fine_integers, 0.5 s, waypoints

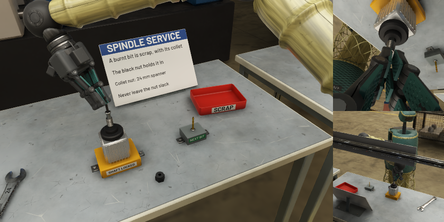R 727 -99 210, -56 -10 -82, 19 -98 -1, 4. Base. Camera 203 180 568, 58 -57 -58, -73 -68 -5
72729,-9872,20966,29367,2849,-9180,434,0,0,0

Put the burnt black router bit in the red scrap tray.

71989,-16765,24339,29734,407,-5915,57,7,2,0
